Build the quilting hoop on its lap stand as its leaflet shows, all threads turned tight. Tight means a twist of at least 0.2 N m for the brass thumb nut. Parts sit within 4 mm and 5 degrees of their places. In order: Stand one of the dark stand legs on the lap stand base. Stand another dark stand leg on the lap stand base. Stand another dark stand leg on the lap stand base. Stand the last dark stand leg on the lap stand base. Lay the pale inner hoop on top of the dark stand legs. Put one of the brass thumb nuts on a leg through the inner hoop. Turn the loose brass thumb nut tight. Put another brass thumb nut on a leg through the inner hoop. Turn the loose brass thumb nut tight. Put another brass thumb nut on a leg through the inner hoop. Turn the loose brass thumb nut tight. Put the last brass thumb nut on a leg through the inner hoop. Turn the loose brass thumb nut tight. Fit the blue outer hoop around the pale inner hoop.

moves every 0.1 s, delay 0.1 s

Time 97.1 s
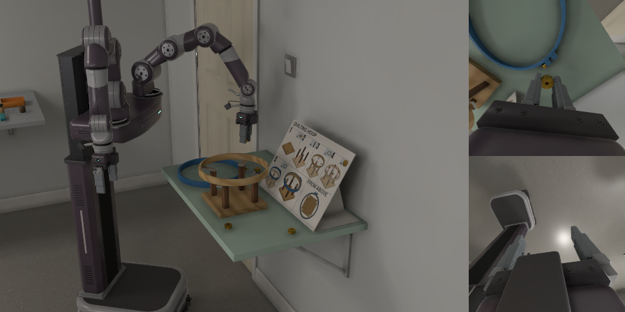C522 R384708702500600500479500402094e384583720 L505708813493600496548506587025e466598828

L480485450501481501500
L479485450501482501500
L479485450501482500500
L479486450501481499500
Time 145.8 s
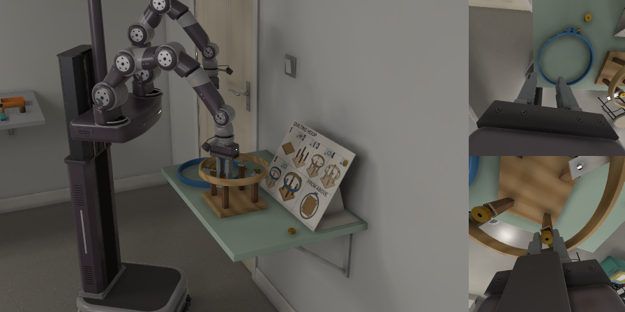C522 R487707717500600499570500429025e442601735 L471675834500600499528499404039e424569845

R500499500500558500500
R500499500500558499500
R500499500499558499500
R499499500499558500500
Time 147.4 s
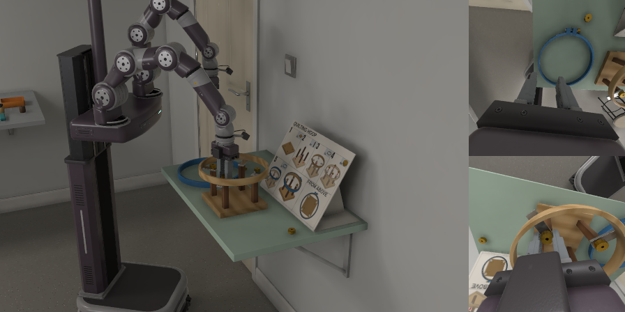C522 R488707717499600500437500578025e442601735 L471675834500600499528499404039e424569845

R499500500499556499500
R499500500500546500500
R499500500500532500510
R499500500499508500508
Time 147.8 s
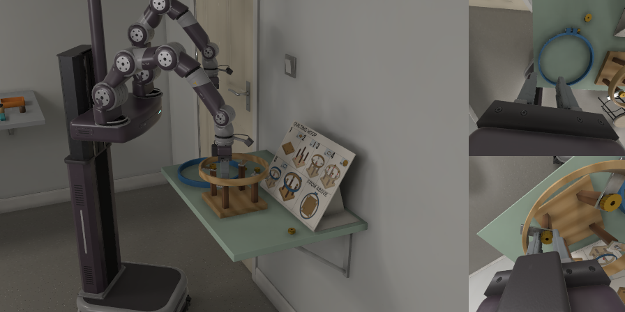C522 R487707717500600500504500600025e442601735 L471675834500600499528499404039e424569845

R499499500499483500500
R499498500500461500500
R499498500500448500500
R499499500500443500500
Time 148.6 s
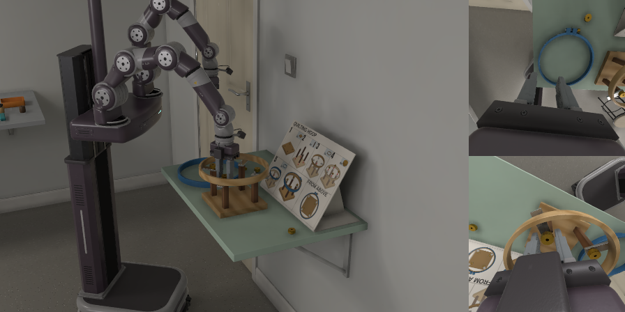C522 R487707717500600499411500545033e442601735 L471675834500600499528499404039e424569845

R499499500500442500500
R498500501500442500500
R499499501500442500500
R499499500500442500500
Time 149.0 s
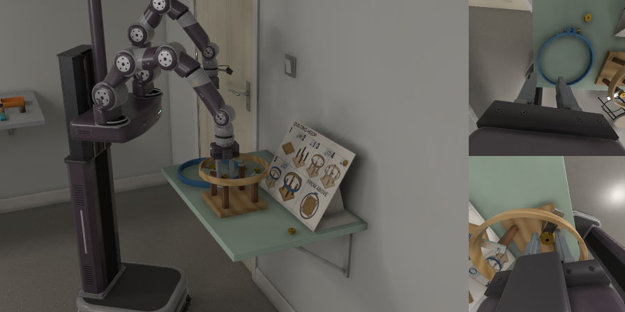C522 R487707717500600499407500464033e442601735 L471675834500600499528499404039e424569845

R499499500500442500500
R499499500500442500500
R499499501500442500500
R499499501500442500500
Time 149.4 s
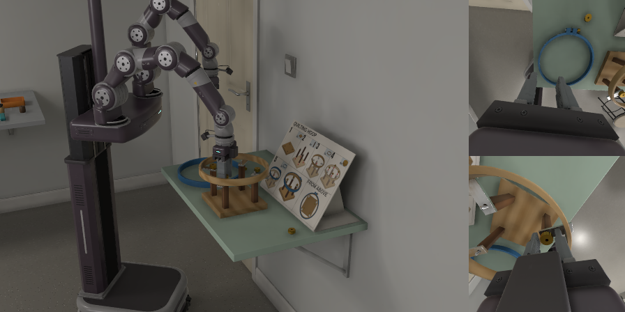C522 R487707717500600499465499406033e442601735 L471675834500600499528499404039e424569845

R499499500500442500500
R499499500500442500500
R499499500500442500500
R499499501500442500500
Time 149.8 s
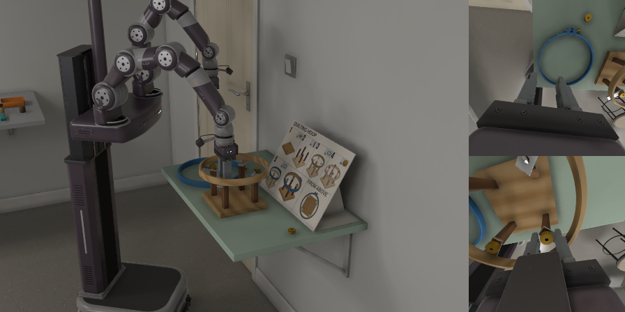C522 R487707717500600499546499411033e442601735 L471675834500600499528499404039e424569845

R499499500500442500500
R499499500500441500500
R499499500500441500500
R500499501500442500500
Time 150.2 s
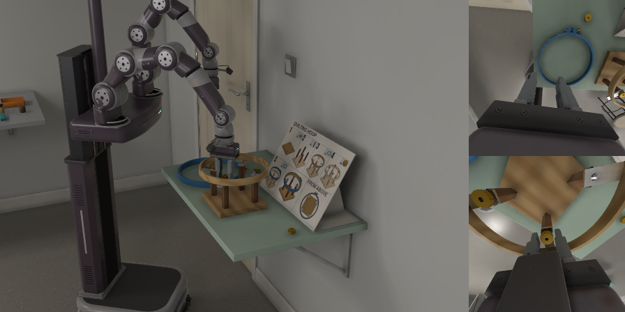C522 R487707717500600499597500475033e442601735 L471675834500600499528499404039e424569845

R500499501500442499500
R499499500500442499500
R498499500500444500500
R499499500500454500500
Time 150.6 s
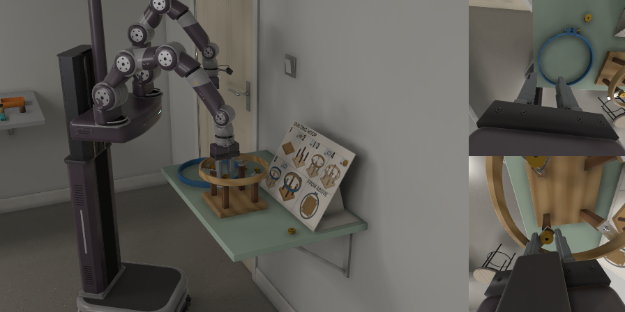C522 R487707717500600499584500555033e442601735 L471675834500600499528499404039e424569845

R500499500500466500500
R499500500500481500500
hold
R499499501
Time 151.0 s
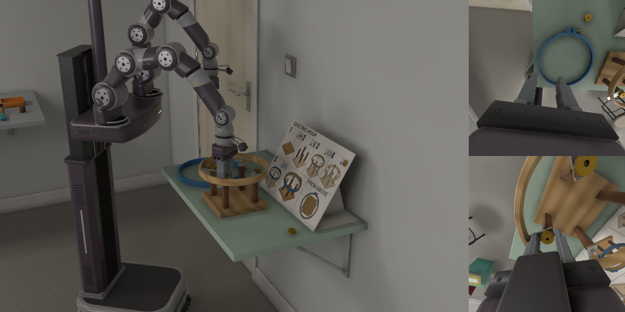C522 R487707717500600499554501584033e442601735 L471675834500600499528499404039e424569845

hold
R499499501500502500467
R499499500500512500500
R499499500500525500500
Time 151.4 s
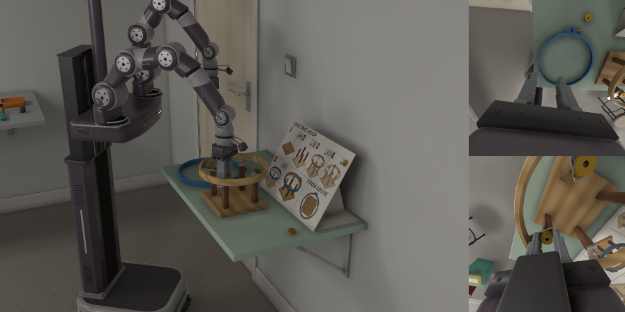C522 R487707717500600499556501583025e442601735 L471675834500600499528499404039e424569845

R499499500500540500500
R499499500500551500500
R499499500499557500500
R499499500499558500500
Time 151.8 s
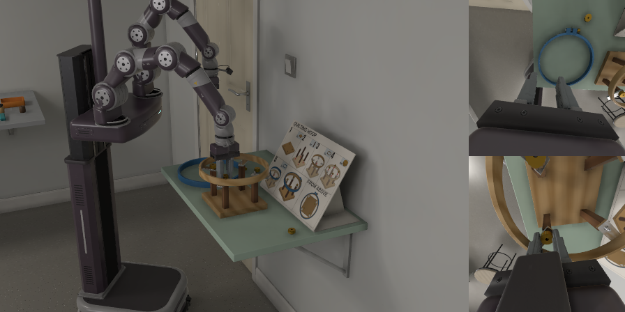C522 R487707717500600500597500526025e442601735 L471675834500600499528499404039e424569845

R500499500499558500500
R500499500500558499500
R500499500500558499500
R499499500500558499500
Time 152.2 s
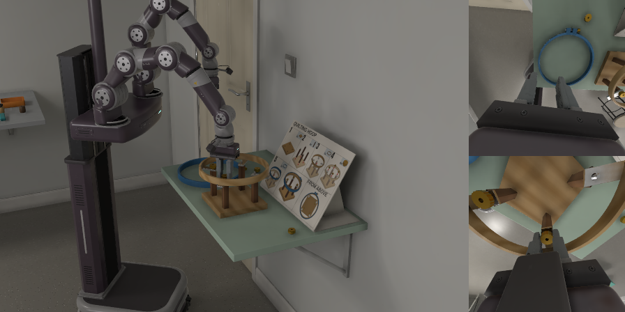C522 R487707717500600500584500446025e442601735 L470675834500600499528499404039e424569845

R499499500499558500500
R500499500499558500500
R500499500500558500500
R500499500500558499500
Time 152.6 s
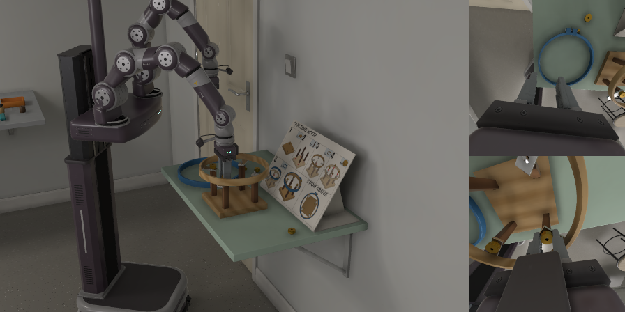C522 R487707717500600500526500404025e442601735 L471675834500600499528499404039e424569845

R499499500499558499500
R499499500499558500500
R499499500500559500500
R499500500500559500500
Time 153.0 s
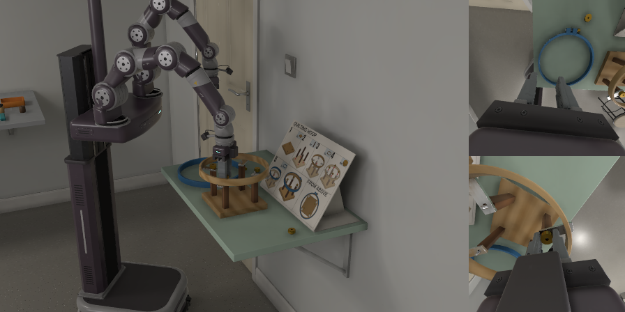C522 R488707717500600499437500422025e442601735 L471675834500600499528499404039e424569845

R499500500500558500500
R499500500500558500500
R499500500500558500500
R499500500499558500500
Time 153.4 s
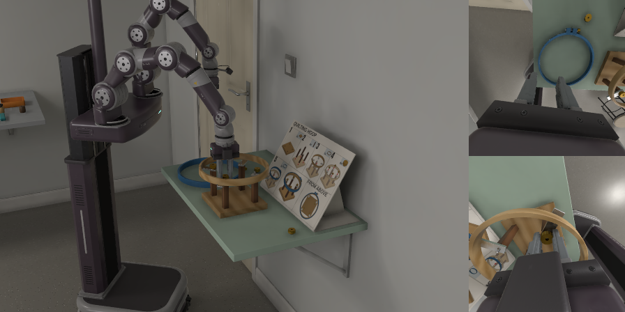C522 R487708717500600500401500484025e442601735 L470675834500600499528499404039e424569845

R499500500499558500500
R499500500500558500500
R499500499500558500500
R499500499499558500500
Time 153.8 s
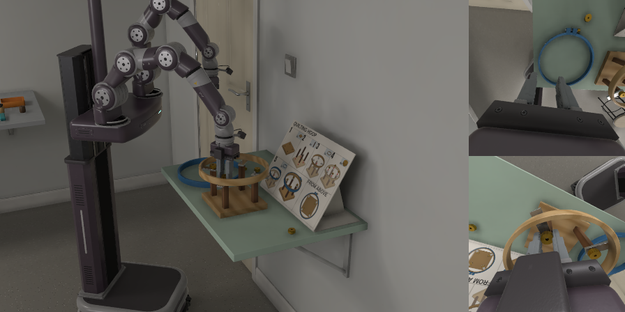C522 R487708717500600500422500563025e442601735 L471675834500600499528499404039e424569845

R499500500499558500500
R499500500499556500500
R499500500499547499500
R499500500499533499510
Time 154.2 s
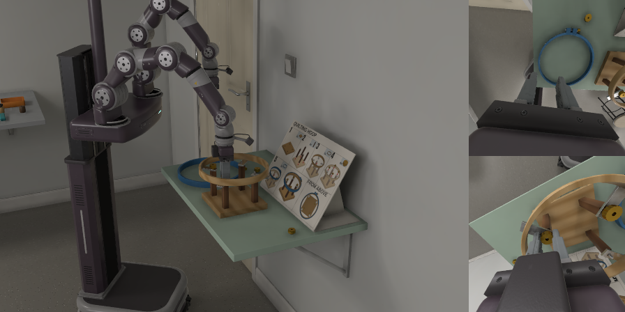C522 R487708717500600500498500600025e442601735 L471675834500600499528499404039e424569845

R499500500499507500508
R499499500500482500500
R500498500500461500500
R499498500500449500500
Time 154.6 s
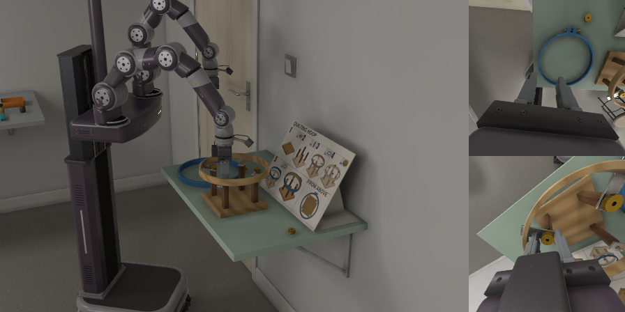C522 R487708717500600500491500600033e442601735 L471675834500600499528499404039e424569845

R499499500500443500500
R499499500500442500500
R499499500500442500500
R499499501500442500500
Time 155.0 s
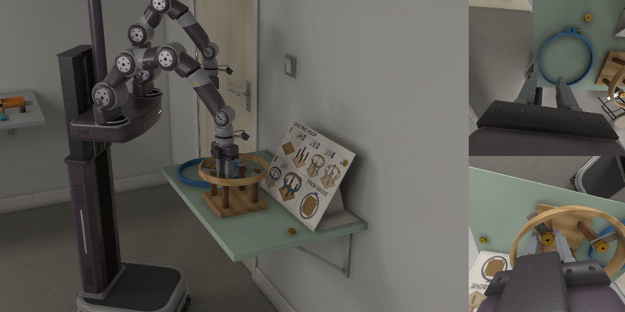C522 R487708717500600499422500562033e442601735 L471675834500600499528499404039e424569845

R499499501500442500500
R499499501500442500500
R499499500501442500500
R499500500501442500500
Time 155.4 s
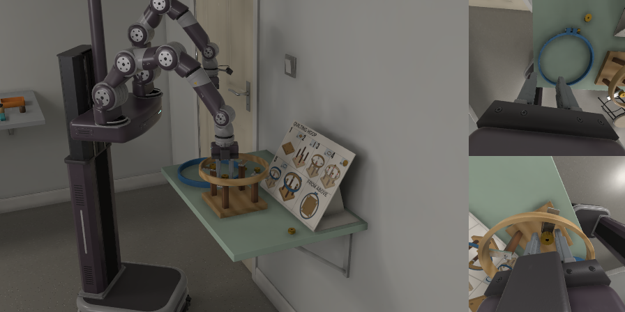C522 R487708717500600499401500484033e442601735 L471675834500600499528499404039e424569845

R499500500500442500500
R499499500500442500500
R499498501500442500500
R499499501500442500500
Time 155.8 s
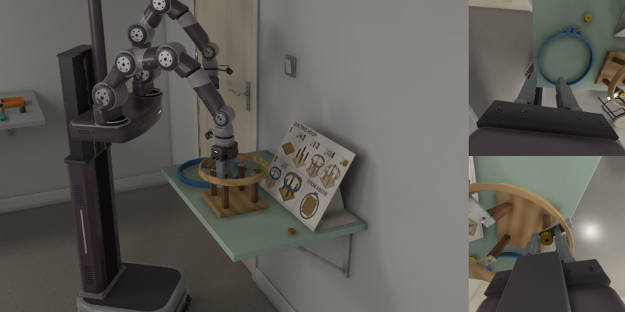C522 R487708717500600500446500416033e442601735 L471675834500600499528499404039e424569845

R499499500500441500500
R499499500500442500500
R500499500500442500500
R499499501500442500500
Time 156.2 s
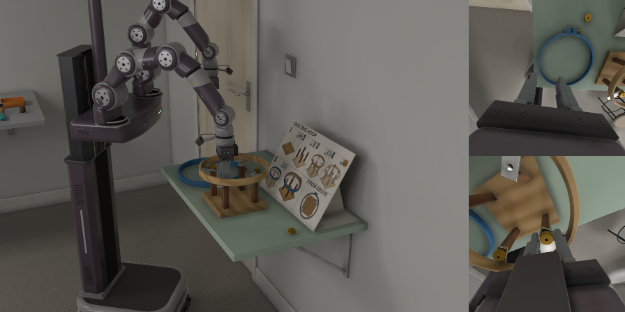C522 R487708717500600499526499404033e442601735 L471675834500600499528499404039e424569845

R499499500500442500500
R499499500500442499500
R499499500500442500500
R499499501500442500500
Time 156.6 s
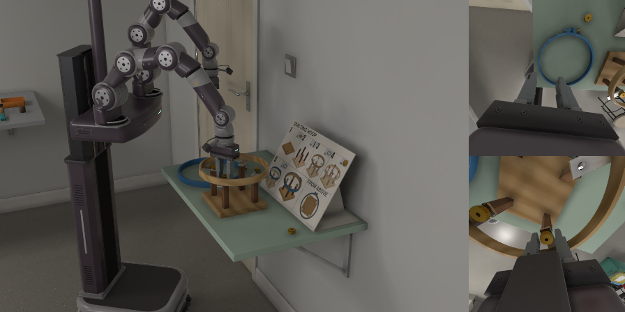C522 R487708717500600499594500465033e442601735 L471675834500600499528499404039e424569845

R499499501500442500500
R499499500500442500500
R499499500500442500500
R499499500500444499500
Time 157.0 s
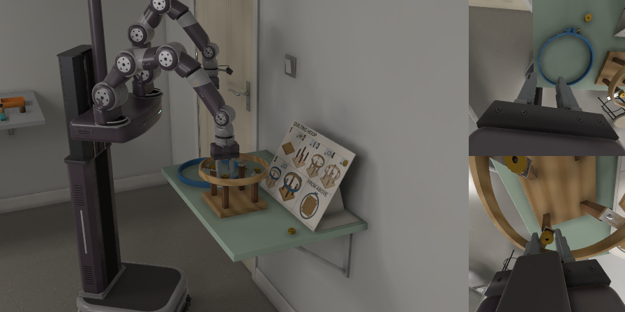C522 R487708717500600499593501536033e442601735 L471675834500600499528499404039e424569845

R499499501500453499500
R499499500500466500500
R499500500500481500500
hold
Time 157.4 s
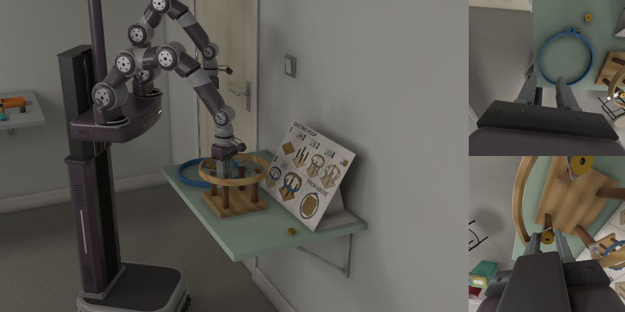C522 R487708717500600499556501583033e442601735 L470675834500600499528499404039e424569845

R499499501
hold
R499499501500502500467
R499499500500512500500
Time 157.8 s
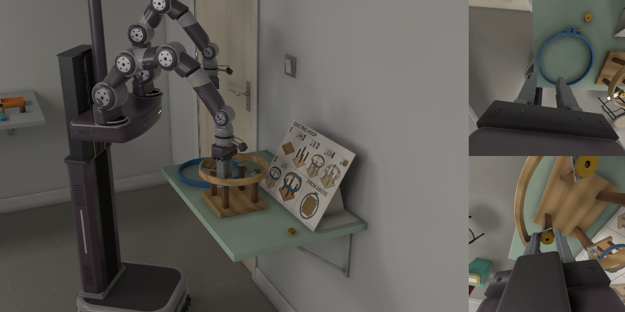C522 R487708717500600499554500584033e442601735 L471675834500600499528499404039e424569845

R499499500500524500500
R499499500500540500500
R499499500500551500500
R499499500500557500500
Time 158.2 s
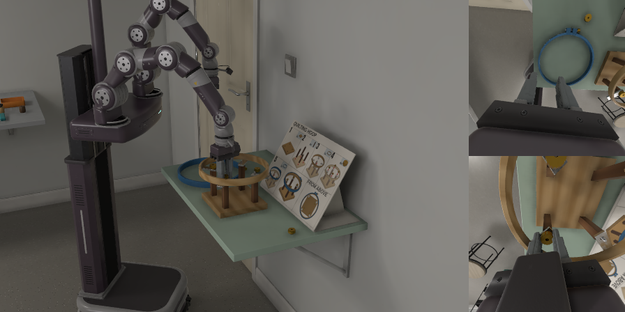C522 R487708717500600500584500554025e442601735 L471675834500600499528499404039e424569845

R500499500500558500500
R500499500499558500500
R500499500499558500500
R499499500500558499500
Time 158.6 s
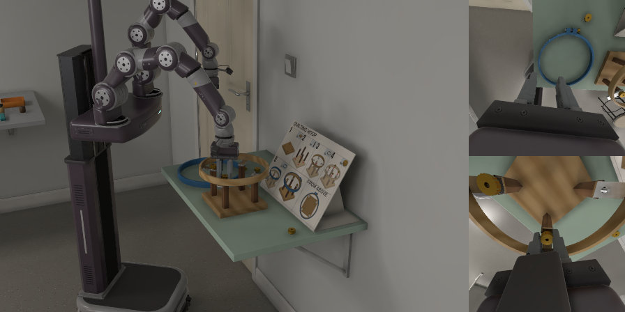C522 R487708717500600499597500475025e442601735 L471675834500600499528499404039e424569845

R499499500500558499500
R500499500500558500500
R500499500499559500500
R500499500499559500500
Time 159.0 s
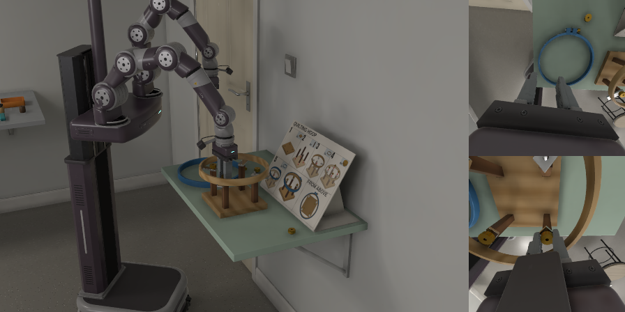C522 R487708717500600500546500411025e442601735 L470675834500600499528499404039e424569845

R499499500499558499500
R499499500500558499500
R499499500500558500500
R499500500500558500500
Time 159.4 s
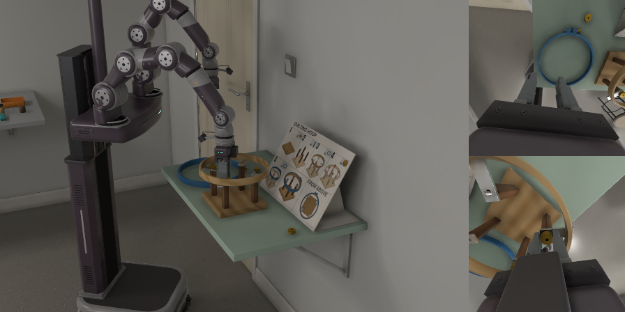C522 R487708717500600500464500407025e442601735 L471675834500600499528499404039e424569845

R499500500500558500500
R499500500500558500500
R499500500500558500500
R499500500499558500500
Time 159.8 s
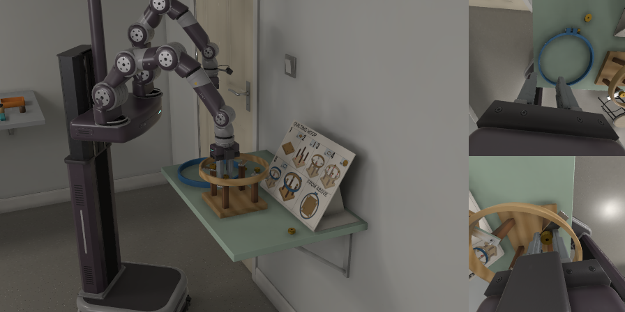C522 R487708717500600500407500464025e442601735 L471675834500600499528499404039e424569845

R499500500499558500500
R499500500500558500500
R499500499500559500500
R499500500499559500500
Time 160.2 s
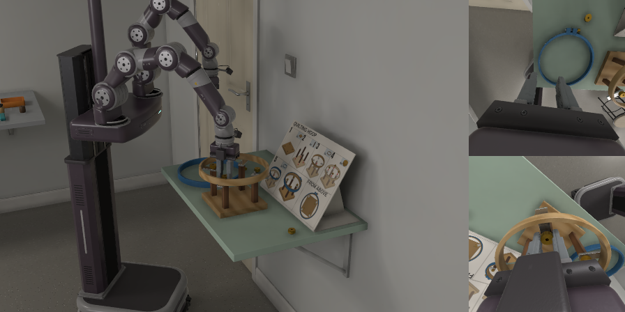C522 R487708717500600500411500545025e442601735 L471675834500600499528499404039e424569845

R499500500499558500500
R499500500499558500500
R499500499499556499500
R499500499499547499500
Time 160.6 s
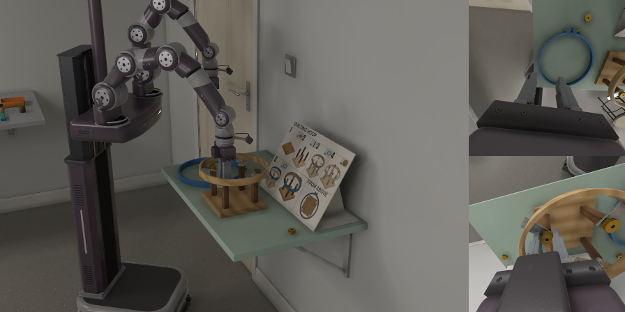C522 R487708717500600500474500596025e442601735 L471675834500600499528499404039e424569845

R499500500499532500510
R499500500499507500508
R500499500500483500500
R500498500500461500500
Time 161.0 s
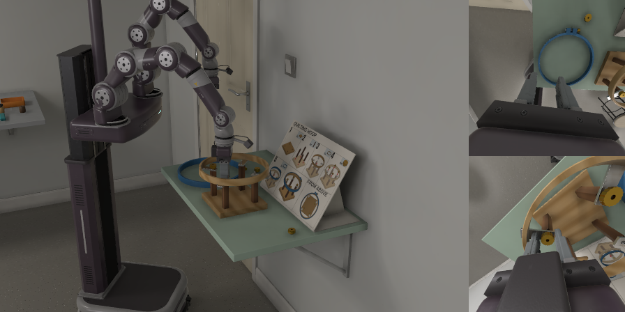C522 R487708717500600499504501600033e442601735 L471675834500600499528499404039e424569845

R499499500500448500500
R499499500500443500500
R499499500500442500500
R499499501500442499500
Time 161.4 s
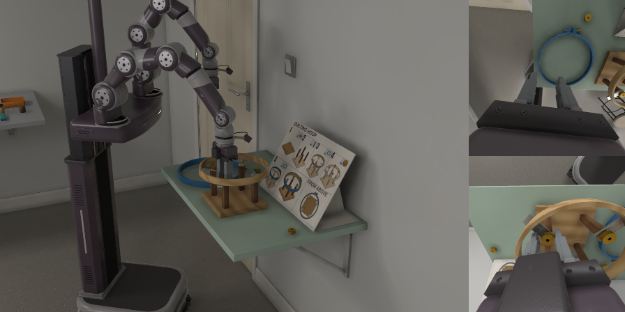C522 R488708717500600499437500577033e442601735 L471675834500600499528499404039e424569845

R499499501500442500500
R499499500500442500500
R499499500500442500500
R499499500500442500500
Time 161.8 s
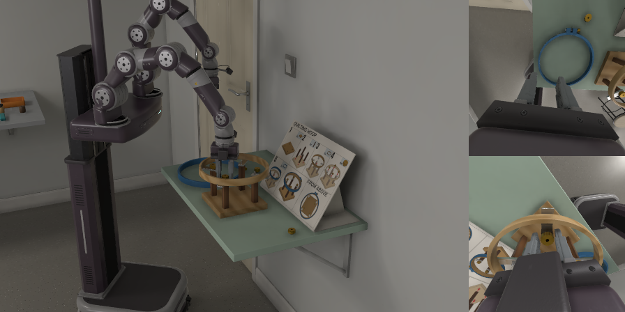C522 R487708717500600499400500504033e442601735 L471675834500600499528499404039e424569845

R499499501500442500500
R499499501500442500500
R499499500500442500500
R499499500500442500500
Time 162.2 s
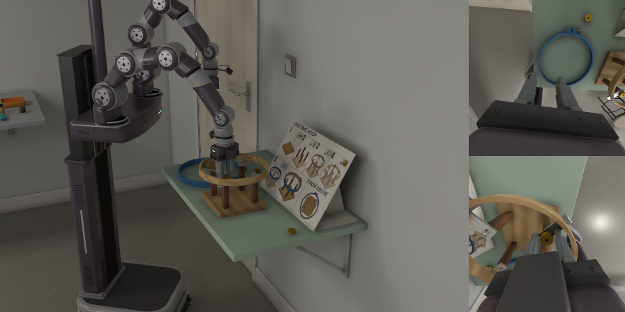C522 R487708717500600499430500429033e442601735 L471675834500600499528499404039e424569845

R499499500500442500500
R499499500500442500500
R499499500500442500500
R499499501500442500500
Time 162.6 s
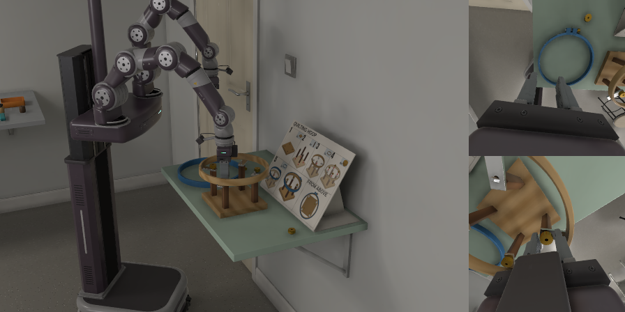C522 R487708717500600500516499401033e442601735 L471675834500600499528499404039e424569845

R499499501500442500500
R499499500500441500500
R499499500499442500500
R499499500499442500500
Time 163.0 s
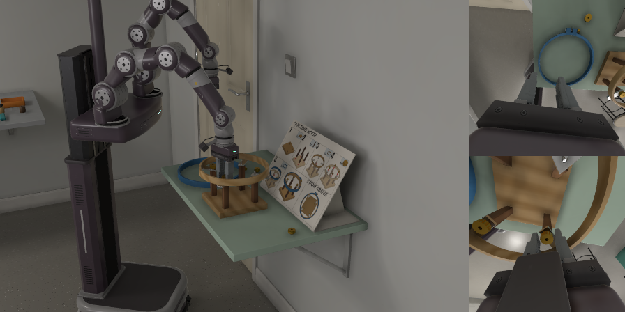C522 R487708717500600499584500446033e442601735 L471675834500600499528499404039e424569845

R499499501500442500500
R499499501500442500500
R499499500500442500500
R499499500500442500500
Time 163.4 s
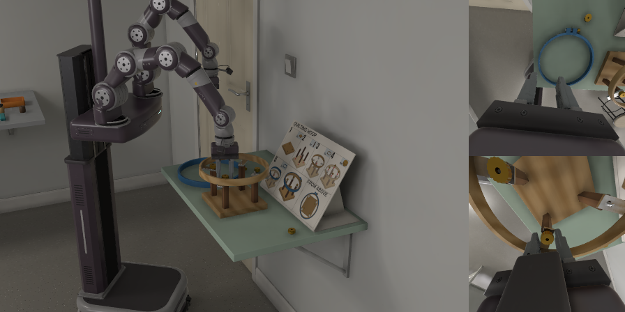C522 R487708717500600499596500527033e442601735 L471675834500600499528499404039e424569845

R499500500500444500500
R499500501500453500500
R499499501500466500500
R499499500500482500500
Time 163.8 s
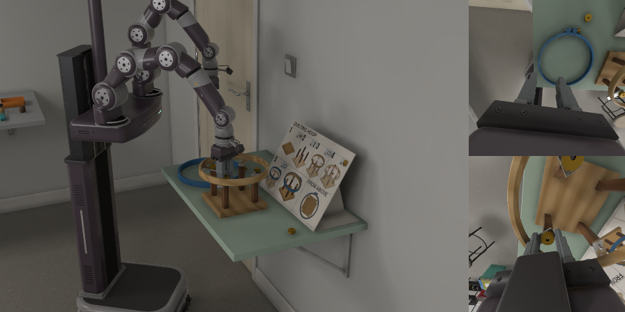C522 R487708717500600499562501578033e442601735 L471675834500600499528499404039e424569845

R499499500500493499500
hold
hold
R500499500500512500467
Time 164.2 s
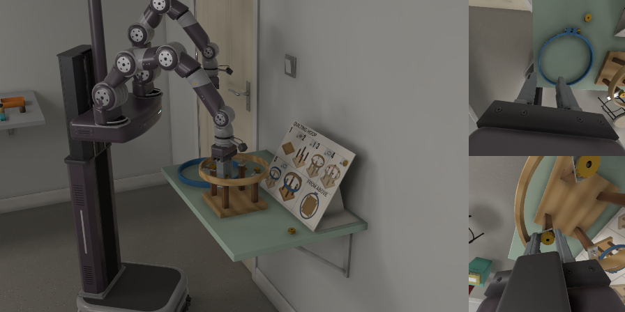C522 R487708717500600499553501585033e442601735 L471675834500600499528499404039e424569845

R500499500500526500500
R499499500500541500500
R499499500500551500500
R499499500500557500500
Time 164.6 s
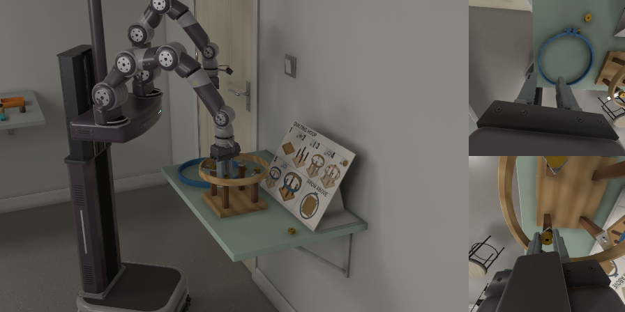C522 R487708717500600499584500554025e442601735 L471675834500600499528499404039e424569845

R500499500500558500500
R500499500500558499500
R500499500500558499500
R499499500500558500500
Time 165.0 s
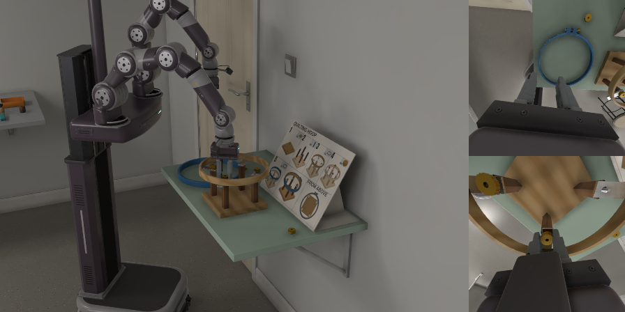C522 R487708717500600500594500465025e442601735 L471675834500600499528499404039e424569845

R499499500500558500500
R499499500499558500500
R499499500499559500500
R499499500499558500500
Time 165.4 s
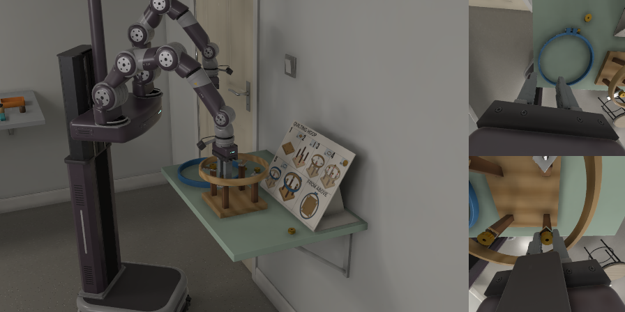C522 R487708717500600500546500411025e442601735 L471675834500600499528499404039e424569845

R499499500500558500500
R499499500500558499500
R499499500499558500500
R499499500499558500500
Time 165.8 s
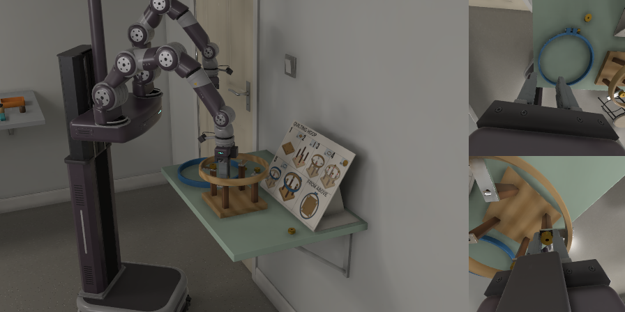C522 R487708717500600500465500406025e442601735 L471675834500600499528499404039e424569845

R500499500499558500500
R499499500500558500500
R499499500500559500500
R499499500500559500500
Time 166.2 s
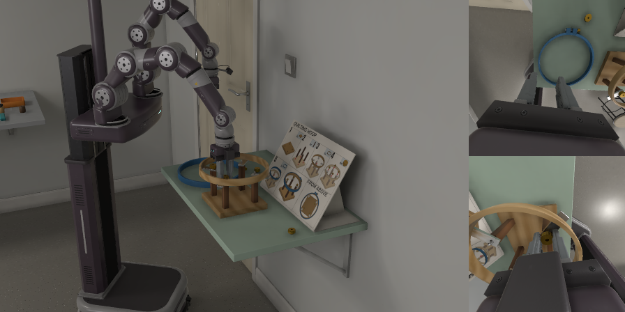C522 R487708717500600500407500463025e442601735 L471675834500600499528499404039e424569845

R499499500499558500500
R499499500499558499500
R499499500499558499500
R500499500500558499500
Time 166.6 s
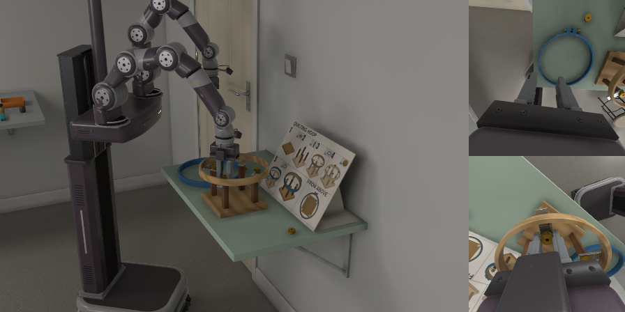C522 R487708717500600499411500545025e442601735 L471675834500600499528499404039e424569845

R500500500500558500500
R500500500499558500500
R499499500499556500500
R499499500499547499500
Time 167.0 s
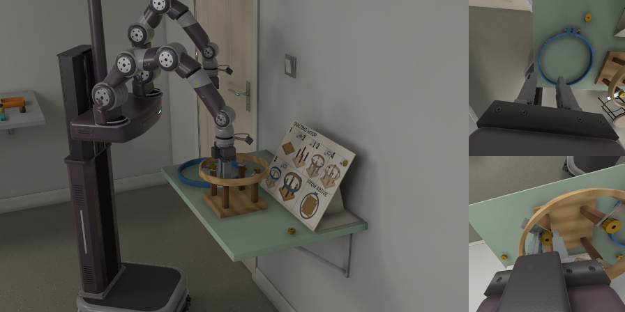C522 R488708717500600500473500596025e443602735 L471675834500600499528499404039e424569845

R499499500499533499510
R499499500499507500508
R499499500500482500500
R499500500500461500500
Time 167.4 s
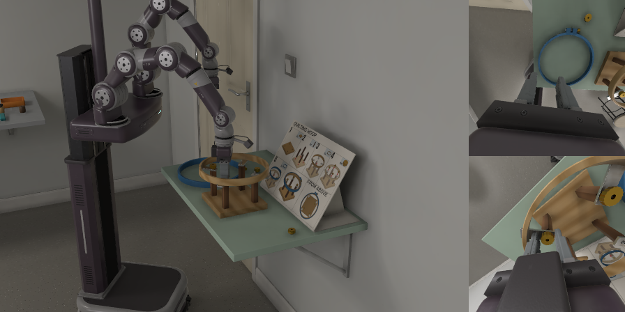C522 R487708717500600499504501600033e442601735 L471675834500600499528499404039e424569845

R499500500500449500500
R499499500500444500500
R499498500500442500500
R499499501500442500500
